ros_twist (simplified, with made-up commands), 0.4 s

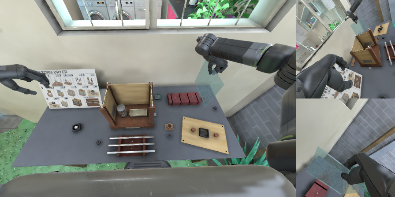R 553 -404 288, 1 -13 -99, 7 -99 13, 0, tips 15 38 124, 23 54 125, 7 53 126, -10 43 56, -22 42 51. L 380 449 372, 12 -17 -98, -56 80 -20, 40, tips 15 -19 124, 24 -74 126, 6 -74 125, -10 -40 66, -22 -39 60. Base. Head -2 54. Camera 67 -2 711, 58 -2 -81, -3 -100 0

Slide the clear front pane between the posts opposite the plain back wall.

right_twist: {linear: {x: 0.000, y: 0.004, z: 0.202}, angular: {x: 0.01, y: -0.01, z: 0.44}}
right_gripper: {position: 0.000}
right_thumb: {thumb_x: 0.000, thumb_y: 0.000, thumb_z: 0.000}
right_index: {index_x: 0.000, index_y: 0.000, index_z: 0.000}
right_middle: {middle_x: 0.000, middle_y: 0.000, middle_z: 0.000}
right_ring: {ring_x: 0.000, ring_y: 0.000, ring_z: 0.000}
right_little: {little_x: 0.000, little_y: 0.000, little_z: 0.000}
left_twist: {linear: {x: -0.001, y: 0.000, z: 0.000}, angular: {x: 0.00, y: 0.00, z: 0.00}}
left_gripper: {position: 0.040}
left_thumb: {thumb_x: 0.000, thumb_y: 0.000, thumb_z: 0.000}
left_index: {index_x: 0.000, index_y: 0.000, index_z: 0.000}
left_middle: {middle_x: 0.000, middle_y: 0.000, middle_z: 0.000}
left_ring: {ring_x: 0.000, ring_y: 0.000, ring_z: 0.000}
left_little: {little_x: 0.000, little_y: 0.000, little_z: 0.000}
cmd_vel: {linear: {x: 0.000, y: 0.000}, angular: {z: 0.000}}
head: {pan: 0.00, tilt: 0.00}
